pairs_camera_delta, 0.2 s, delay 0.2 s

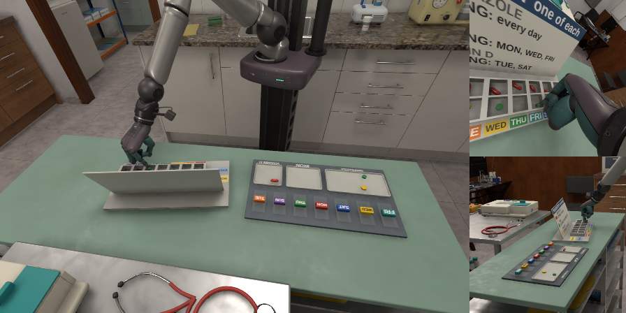R -298 20 806, 4 72 69, -57 58 -57, 0, tips 21 44 81, 17 48 125, 6 44 74, -10 40 66, -22 39 59. Base. Camera 1414, -4 -72 -69

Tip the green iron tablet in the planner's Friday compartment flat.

position x=+5 y=+10 z=+10 rotation rx=+0.1 ry=+0.0 rz=+0.0 thumb thumb_x=+0 thumb_y=+0 thumb_z=+0 index index_x=+0 index_y=+0 index_z=+0 middle middle_x=+0 middle_y=+0 middle_z=+0 ring ring_x=+0 ring_y=+0 ring_z=+1 little little_x=+0 little_y=+0 little_z=+0 | base forward=+0 left=+0 turn_left=+0.0
